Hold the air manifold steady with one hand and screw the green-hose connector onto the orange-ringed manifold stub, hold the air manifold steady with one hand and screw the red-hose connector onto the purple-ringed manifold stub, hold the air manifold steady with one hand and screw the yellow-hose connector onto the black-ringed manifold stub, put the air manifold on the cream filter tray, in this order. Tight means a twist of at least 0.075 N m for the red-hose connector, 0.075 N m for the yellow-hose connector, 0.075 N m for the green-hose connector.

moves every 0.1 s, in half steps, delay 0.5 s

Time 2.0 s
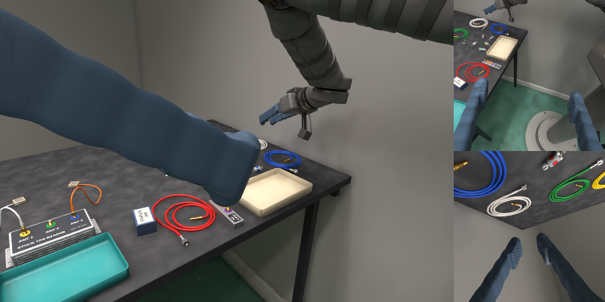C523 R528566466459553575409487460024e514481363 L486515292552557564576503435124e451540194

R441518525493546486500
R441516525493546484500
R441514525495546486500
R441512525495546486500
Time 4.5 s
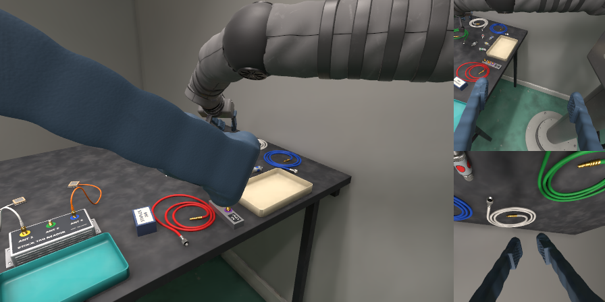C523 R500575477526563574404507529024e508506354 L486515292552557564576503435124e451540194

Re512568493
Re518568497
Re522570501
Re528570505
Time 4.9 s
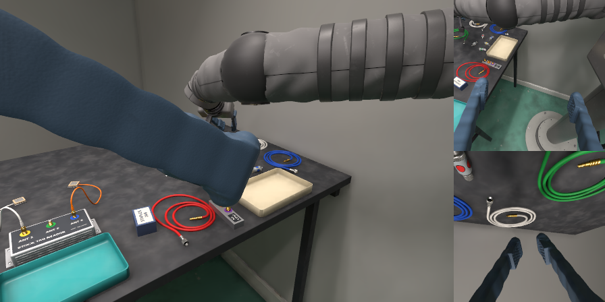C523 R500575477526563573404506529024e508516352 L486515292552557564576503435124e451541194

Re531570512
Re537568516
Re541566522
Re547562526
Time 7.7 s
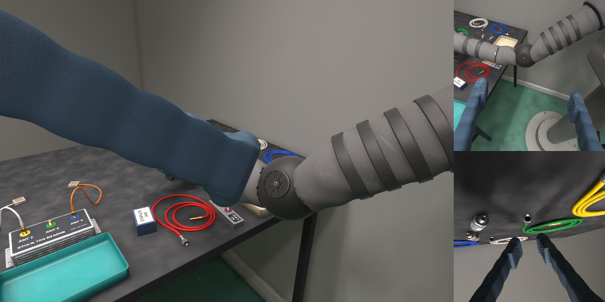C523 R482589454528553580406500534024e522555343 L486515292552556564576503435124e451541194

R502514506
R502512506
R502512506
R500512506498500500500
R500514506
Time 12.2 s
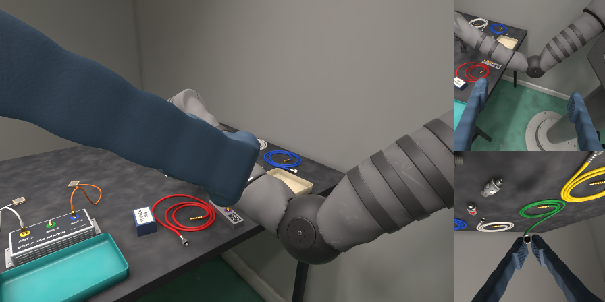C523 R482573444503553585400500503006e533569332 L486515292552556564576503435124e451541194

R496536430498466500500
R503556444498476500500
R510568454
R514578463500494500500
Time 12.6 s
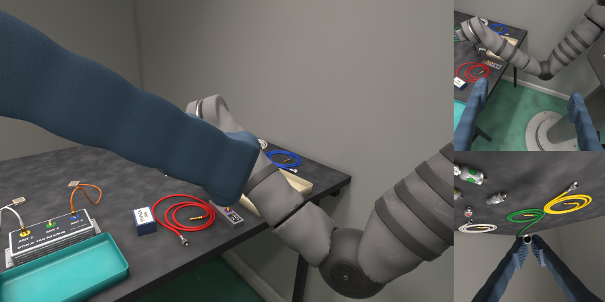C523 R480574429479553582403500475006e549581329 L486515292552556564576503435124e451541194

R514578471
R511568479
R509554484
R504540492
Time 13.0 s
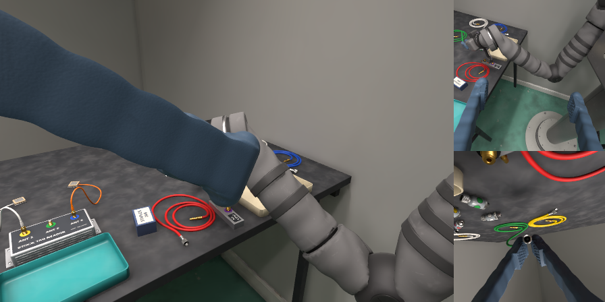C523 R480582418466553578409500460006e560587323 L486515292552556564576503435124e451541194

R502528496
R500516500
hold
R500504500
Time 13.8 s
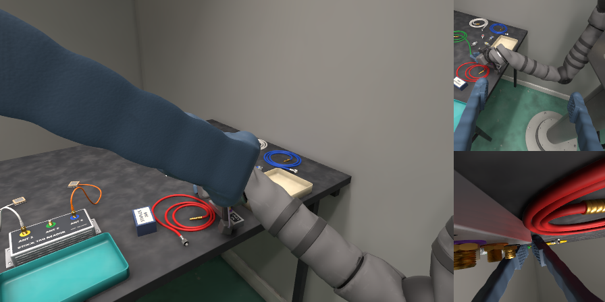C523 R482597413465553578409500459006e569590317 L486515292552556564576503435124e451541194

hold
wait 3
R500494500498496500500
R502472500498492500500
R508444500500486500500
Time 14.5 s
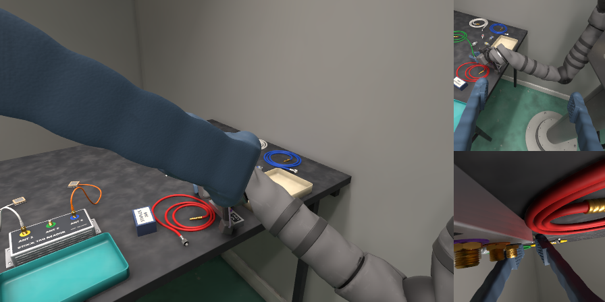C523 R483597413465552578409500459025e570590317 L486515292552557564576503435124e451541194

R512422501500482500500
R512430501500482498500
R508456500
R502484500500494500500
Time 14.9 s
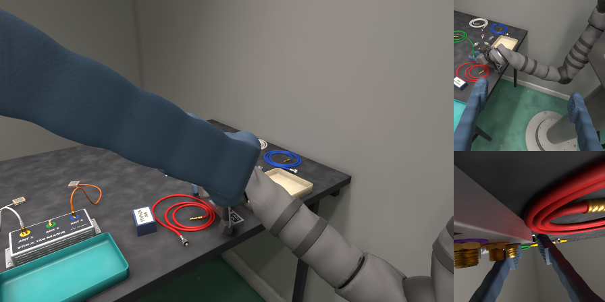C523 R482596413464553577409500458026e570590318 L486515292552556564576503435124e451541194

hold
hold
hold
hold
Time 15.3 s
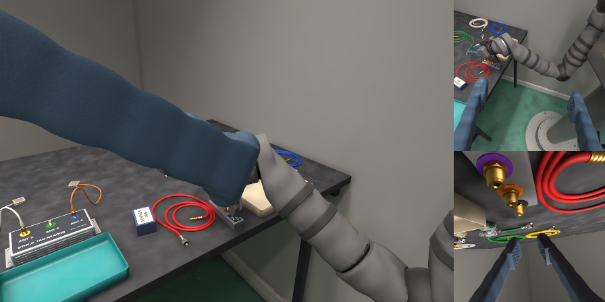C523 R484585413457553573414500449026e572590324 L486515292552556564576503435124e451541194

hold
hold
hold
hold
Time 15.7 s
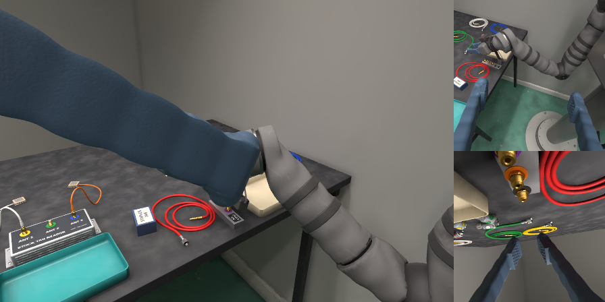C523 R484584413456553572415500448026e572590324 L486515292552556564576503435124e451541194

hold
hold
hold
hold
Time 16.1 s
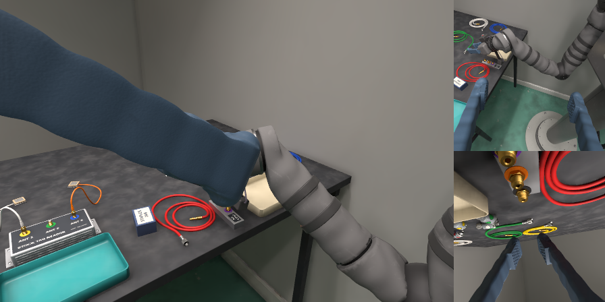C523 R484584413456553572415500448026e572590324 L486515292552556564576503435124e451541194

hold
hold
hold
hold
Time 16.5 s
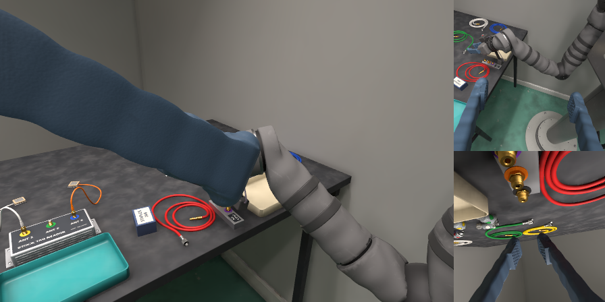C523 R484584413456553572415500448026e572590324 L486515292552556564576503435124e451541194

hold
hold
hold
hold
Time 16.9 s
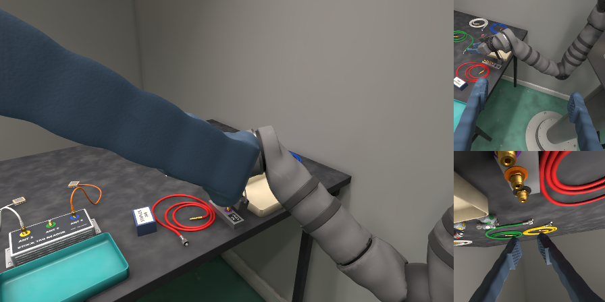C523 R484584413456553572415500448026e572590324 L486515292552556564576503435124e451541194

hold
hold
hold
hold
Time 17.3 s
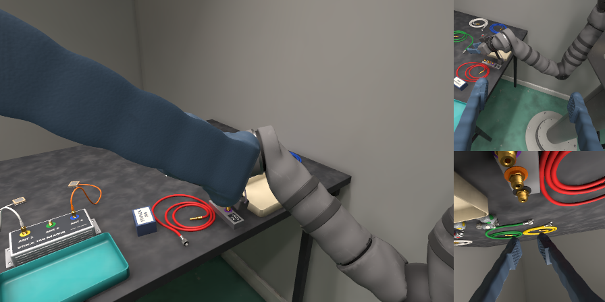C523 R484584413456553572415500448026e572590324 L486515292552556564576503435124e451541194

hold
hold
hold
hold
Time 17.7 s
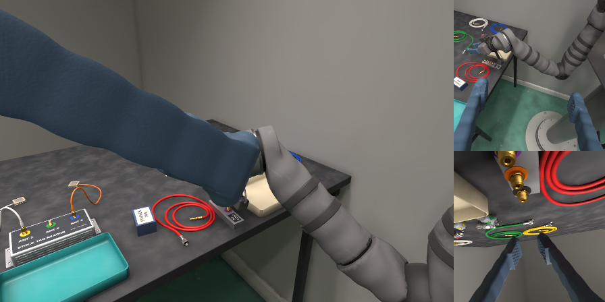C523 R484584413456553572415500448026e572590324 L486515292552556564576503435124e451541194

hold
hold
hold
hold
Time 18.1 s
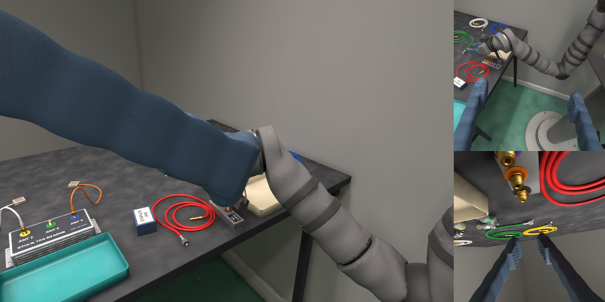C523 R484584413456553572415500448026e572590324 L486515292552556564576503435124e451541194

hold
hold
hold
hold
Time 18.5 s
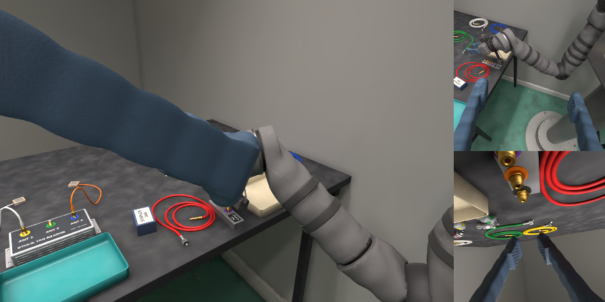C523 R484584413456553572415500448026e572590324 L486515292552556564576503435124e451541194

hold
hold
hold
hold
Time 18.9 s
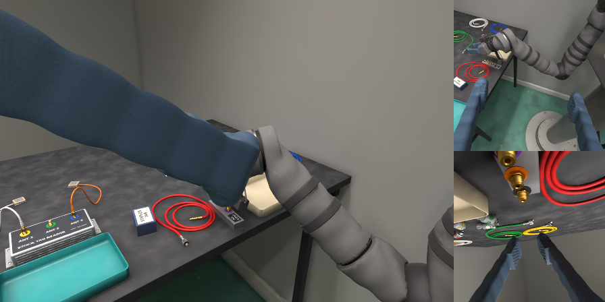C523 R484584413456553572415500448026e572590324 L486515292552556564576503435124e451541194

hold
hold
hold
hold
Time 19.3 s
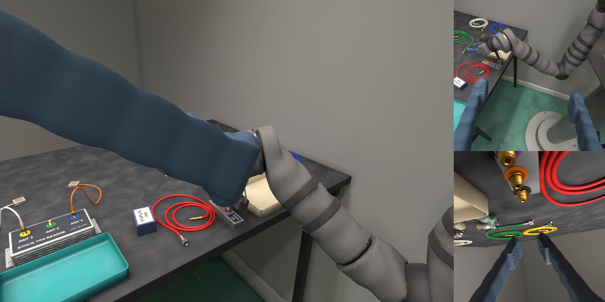C523 R484584413456553572415500448026e572590324 L486515292552556564576503435124e451541194

hold
hold
hold
hold
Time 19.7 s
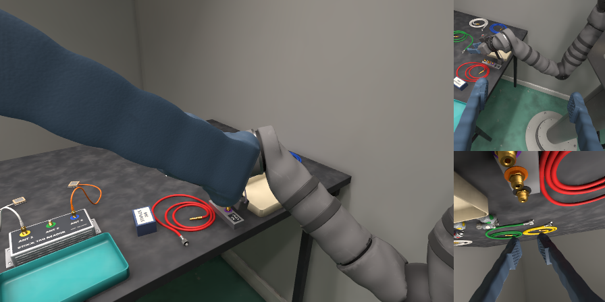C523 R484584413456553572415500448026e572590324 L486515292552556564576503435124e451541194

hold
hold
hold
hold
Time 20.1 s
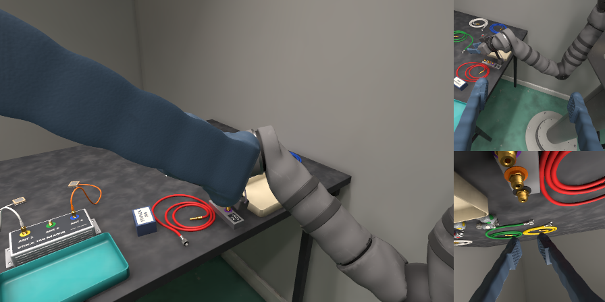C523 R484584413456553572415500448026e572590324 L486515292552556564576503435124e451541194

hold
hold
hold
hold
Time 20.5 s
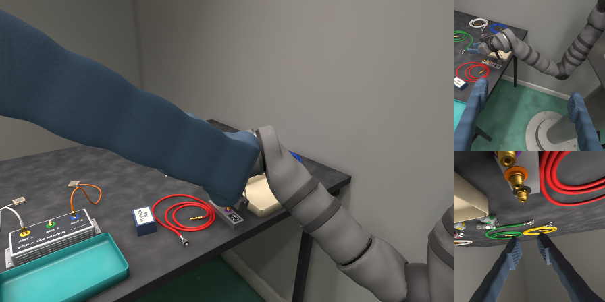C523 R484584413456553572415500448026e572590324 L486515292552556564576503435124e451541194

hold
hold
hold
hold
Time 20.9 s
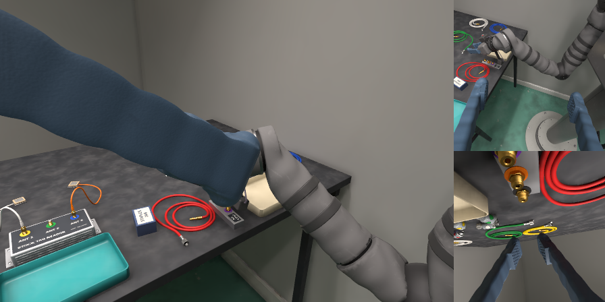C523 R484584413456553572415500448026e572590324 L486515292552556564576503435124e451541194

hold
hold
hold
hold
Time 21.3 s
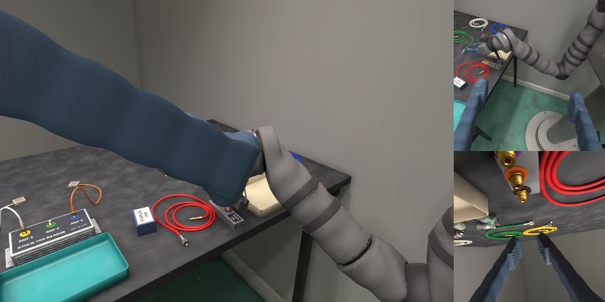C523 R484584413456553572415500448026e572590324 L486515292552556564576503435124e451541194

hold
hold
hold
hold
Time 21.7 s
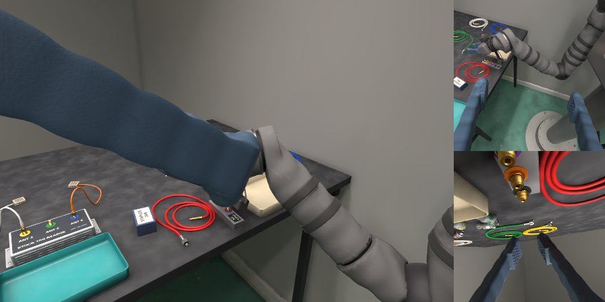C523 R484584413456553572415500448026e572590324 L486515292552556564576503435124e451541194

hold
Le498492492
Le494470470
Le493448450
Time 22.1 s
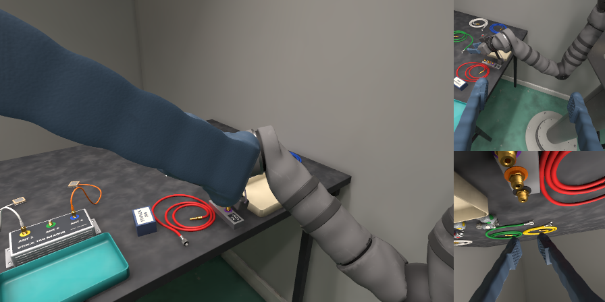C523 R484584413456553572415500448026e572590324 L486515292552556564576503435124e451541194

Le491434439
Le493430440
Le497428442
Le499428448
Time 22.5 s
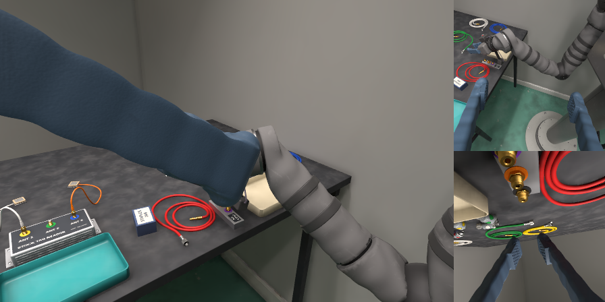C523 R484584413456553572415500448026e572590324 L486515292552556564576503435124e450539193

Le501428452
Le502430458
Le504432462
Le506434466
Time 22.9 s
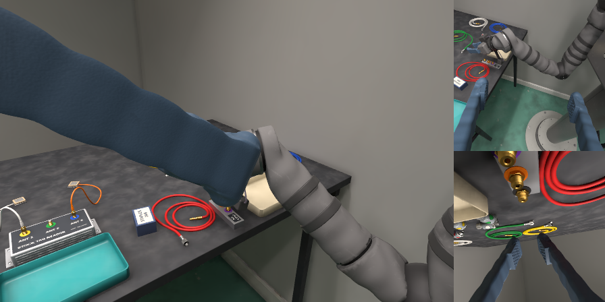C523 R484584413456553572415500448026e572590324 L486515292552557564576503435124e449527183

Le508436470
Le507438474
Le509440478
Le509442482
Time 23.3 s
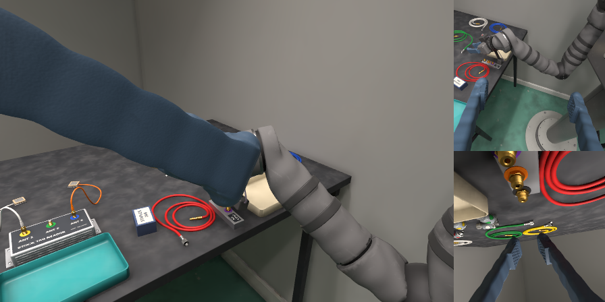C523 R484584413456553572415500448026e572590324 L486515292552557564576503435124e449514175

Le509444484
Le511446487
Le511448489
Le511448491
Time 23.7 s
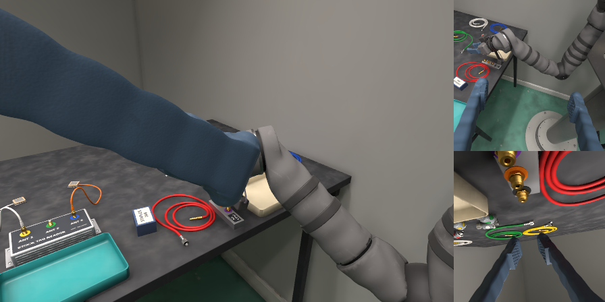C523 R484584413456553572415500448026e572590324 L486515292552557564576503435124e450503171

Le510448493
R494492506504498506500 L503502518506498496460e506464500
R483478513509494520500 L507508550520494491460e491496514
R475468521514492533500 L512514581531490486460
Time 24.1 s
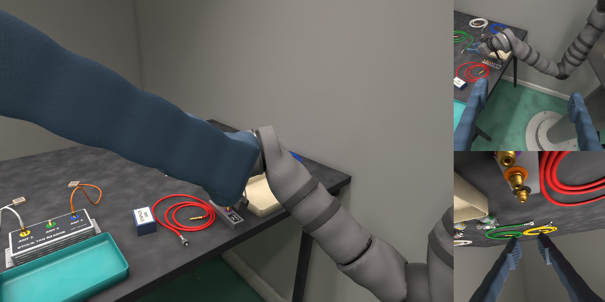C523 R484584413456553572415500448026e572590324 L486515292552556564576503435124e452494168

R471462524516490541500 L511516595539488482460
R469458524518488543500 L511516599541486480460
R469458524518488545500 L511516601541486480460
R469458524518488543500 L513516601541486480500
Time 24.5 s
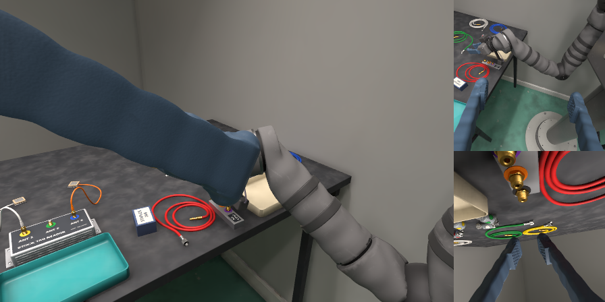C523 R484583414454551573415499447026e573590324 L486515294552554565577504436124e453488168

R471458524518488543500e534500534 L511516599541484480500
R471460522516484539500e547498559 L511516597541484478500
R473466519516478535500e558492581 L511518593539482476500
R477470513515470527500e571482604 L509522589535480474500
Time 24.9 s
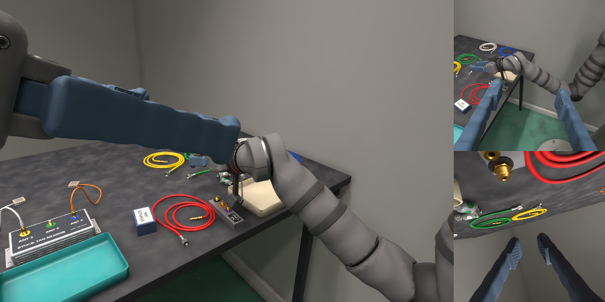C523 R479576418440532574420485442026e579591326 L488518310552533578581509442066e447498177

R482476507511462517500e587468631 L510526585532478472500
R486480503509456511500e598446655 L508528583532476472500
R488484503510454507500e595424665 L508528581530476470500
R490486503510454505500e582410657 L506528578530474470500
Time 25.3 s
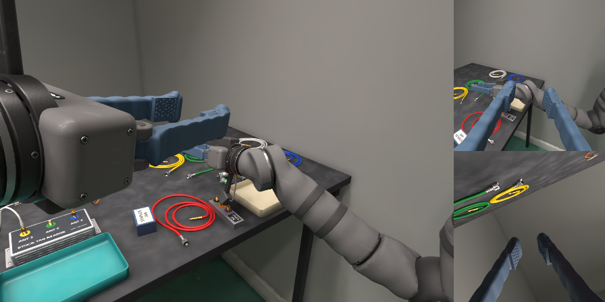C523 R473569422430508571430472434026e585591334 L491521327548508587587511451044e445520189

R490488501512452505500 L506528578530474470500
R490488501510452503500 L506530578530474468500
R490488501510452503500 L506532578530474468500
R490484501510452503500 L504534576528474469500
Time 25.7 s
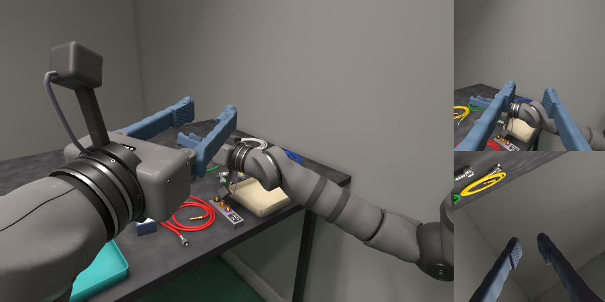C523 R470565424416495554449471419026e600584357 L493525342537484591593504463044e455550202

R490486501510452505500 L504534574526476469500
R492486502512452505500 L502536568520478471500
R492486502512454505500 L505536558509484474500
R492486500512454503500 L506538544493494482500
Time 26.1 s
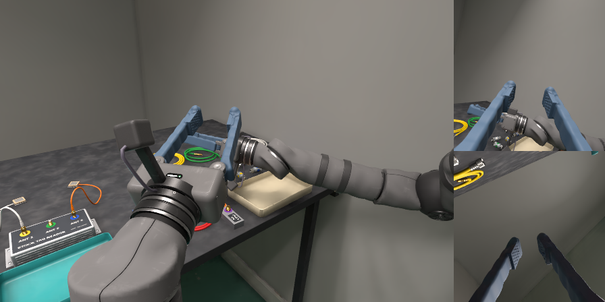C523 R468562424405490529474475407026e608569378 L494530356520463591597492476044e485580218

R492486500510454503500 L506538530477504487500
R496494500512458499500e421478522 L509540519464510490500
R500504502515464491500e429476520 L509540511460514492500
R508516508517472481500e449470521 L508542508458514494500
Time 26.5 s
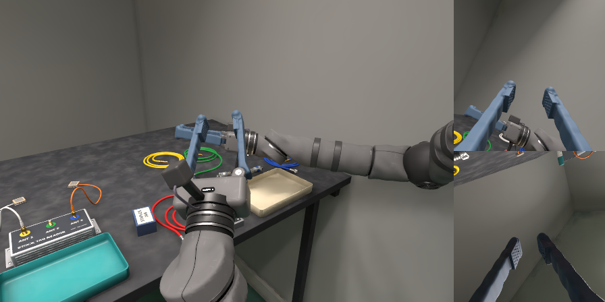C523 R466560424401486500502481402026e603562386 L495536369501449586597478486044e520589236

R513528513520478471500e467468522 L506544508456516496500
R519538517524484465500e479470521 L506544506456512496500
R521542519526486461500e483472519 L506546504456506498500
R523542521526488461500e485468519 L508546502458498500500
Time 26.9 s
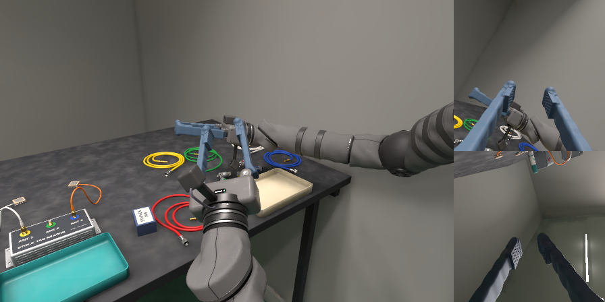C523 R465558425405486474528488405026e591558390 L497542374499460592594469488044e507587233

R523544521526488461500 L510544503460488506500
R525544521526490461500 L512544501460482508500
R525542523526490461500 L514542501459478510500
R523544521524490461500 L514542499459476510500
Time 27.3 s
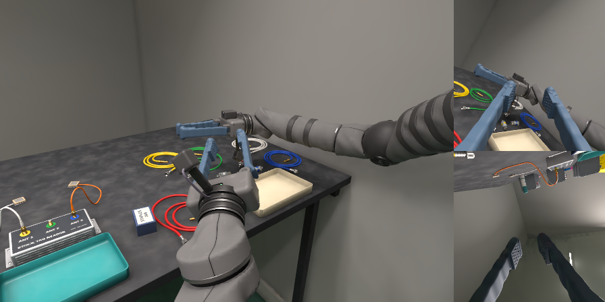C523 R467563427408505461539493408026e585553394 L498550376505484599592462489044e476572231

R521546519524490463500 L512542499461476512500
R515556515520490469500 L514542499461476512500
R508568508515492475500 L512540499461474512500
R500564502511496485500 L512540499461474510500
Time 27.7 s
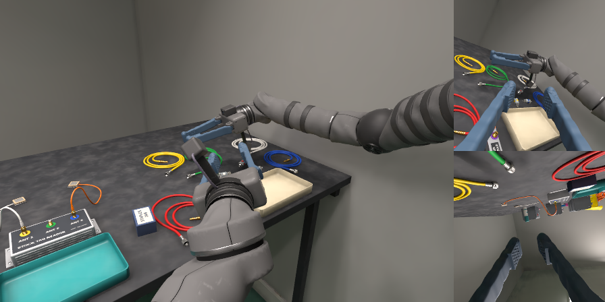C523 R471570430415532457544498410026e583546398 L500557376498508600593464505044e466562237

R498540500506498492500 L512540497461474510500
L512540497461474510500
L514540497461474510500
L510544497465476510500
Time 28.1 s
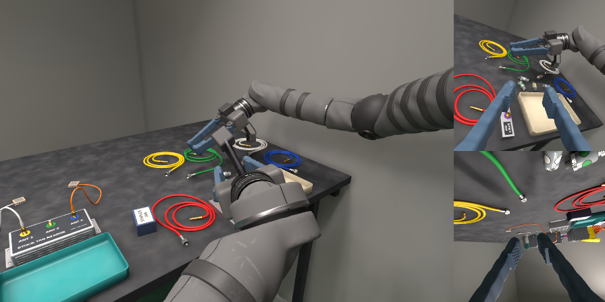C523 R475579433427554458550500413026e579541400 L502565376483530594593474525044e470561247

L508554498472482509500
L502566502482486505500
L498578508490492503500
L496568508
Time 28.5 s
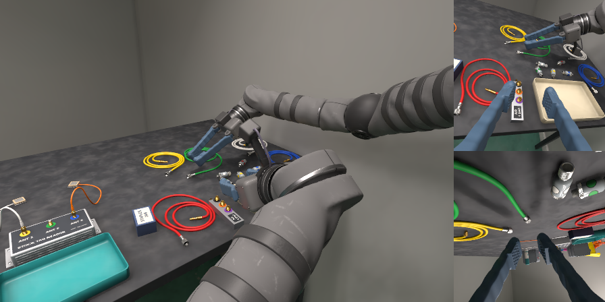C523 R474586433430559459551500414026e577542399 L505572375467548581589487544044e481564258

L496542506
L498516502
hold
hold
